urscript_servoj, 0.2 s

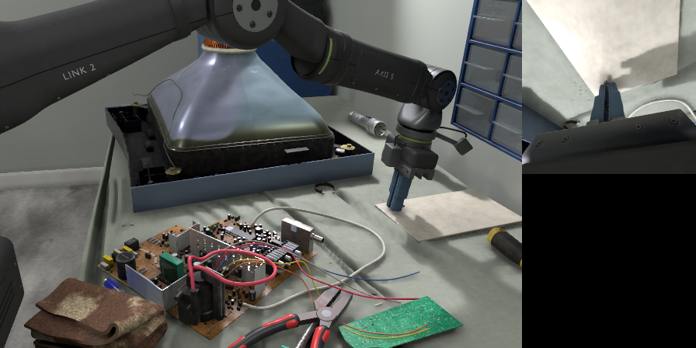R joints 72 82 25 2 81 19, 268 -714 22, 0 14 -99, -100 1 0, 4. Camera -445 -295 430, 89 -20 -41, -21 -98 2
servoj([1.2491, 1.4302, 0.4369, 0.0419, 1.4076, 0.3240])
rq_move(245)

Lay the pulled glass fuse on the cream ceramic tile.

servoj([1.2487, 1.4313, 0.4340, 0.0421, 1.4094, 0.3243])
rq_move(227)
